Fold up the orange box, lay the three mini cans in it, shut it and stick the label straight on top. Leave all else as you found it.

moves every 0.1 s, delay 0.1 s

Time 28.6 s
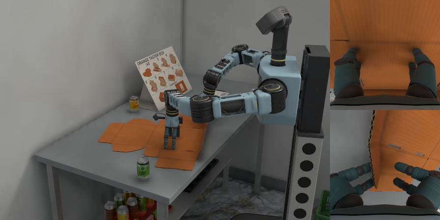C522 R545717749476597495405476483034t519475609i519525609m481525609r481475609e602651813 L507724699500600500518500598112t519566631i519434631m481434631r481566631e536656629

R479497485493458514500t500500501
R482499482492457512500e504501501 Li500506502m500511504
R484500480492457510500e498500500
R486502474491457509500e488501496
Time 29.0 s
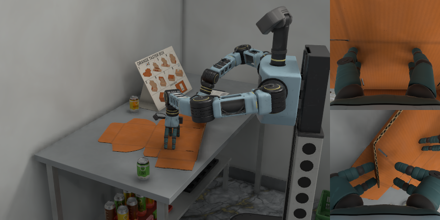C522 R538715744468591474428459444034t519475610i519525609m481525609r481475609e606652814 L507724699499600500518500598112t518566632i519434632m481434631r481566631e536656629

R486505468490459508500e478507491
R488507461490464506500 Lt500497500i500506501r500494502
R492509454491472505500t500500499
R501512453494481503500
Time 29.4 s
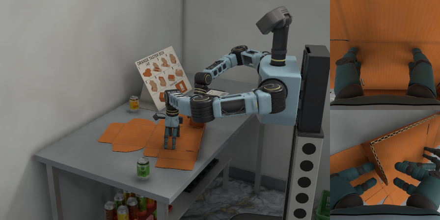C522 R534716734478585451465447423034t519475610i519525609m481525609r481475609e600653812 L507724699499600500518500598112t518566632i519434631m481434631r481566631e536656629

R513515457496490502500t500501499
R513510474 Lt500498501
R501499498
R491489520501500500500
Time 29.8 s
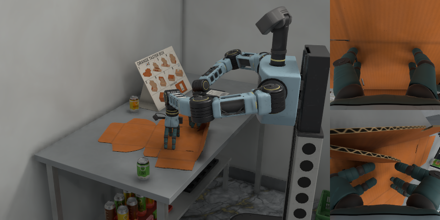C522 R536720720485581444480442421033t519475609i519525609m481525609r481475609e592657807 L507724699500600500518500598112t518566631i519434631m481434631r481566631e536656629

R493485534503500499500
R502485536505500499500 Li500505502
R509487531507500498500t500500501e518487510
R514487524508500498500e517486509 Li500505503m500511503
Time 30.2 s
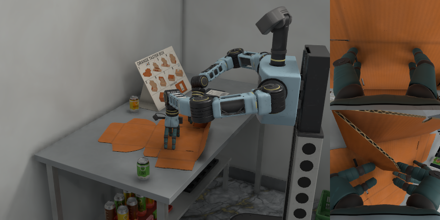C522 R534716729486583445479444420033t519475609i519525609m481525609r481475609e597655810 L507724699500600500518500598112t518566631i519434631m481434631r481566631e536656629

R520487518508500497500
R521483514507500498500 Lt500497501
R516475511505500498500
R507471511
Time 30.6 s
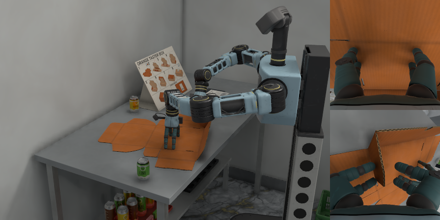C522 R540712736487587453478451416033t519475610i519525609m481525609r481475609e603651813 L507724699499600500518500598112t518566631i519434631m481434631r481566631e536656629

R497473512
R485485516500499499500
R471500521499499500500
R457513528497498500500
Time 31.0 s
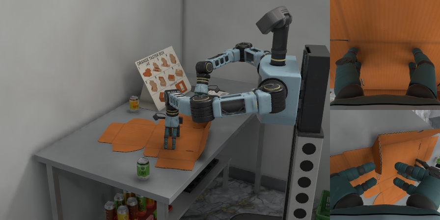C522 R541703741488588455478453415033t519475610i519525609m481525609r481475609e606648814 L507724699499600500518500598112t519566631i519434631m481434631r481566631e536656629

R445521534497497501500e474507490 Lm500510504
R438524539496497501500 Lt500497502i500506502
R435526541497497502500
R437526541497498502500
